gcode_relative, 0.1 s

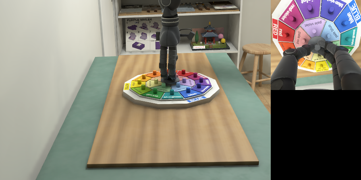R 668 -83 74, 0 0 -100, -11 99 0, 7, tips 0 -14 175, 15 15 177, -15 16 177. Base. Camera 264 1133 510, 38 -85 -36, -92 -39 -4

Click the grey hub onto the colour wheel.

G91 G1 X0.2 Y-0.1 Z-2.6 A0.0 B0.0 C0.0 S0.0
